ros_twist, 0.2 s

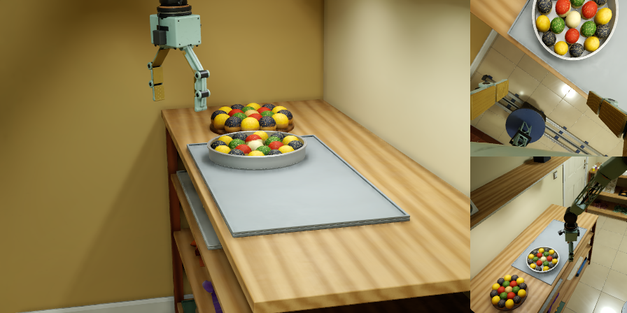R 752 208 184, 1 0 -100, 49 -87 0, 175. Base. Camera 521 -1830 630, 18 94 -28, 98 -19 -2

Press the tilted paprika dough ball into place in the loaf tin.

twist: {linear: {x: 0.016, y: 0.013, z: -0.007}, angular: {x: -0.01, y: -0.01, z: -0.05}}
gripper: {position: 0.176}
cmd_vel: {linear: {x: 0.000, y: 0.000}, angular: {z: 0.00}}
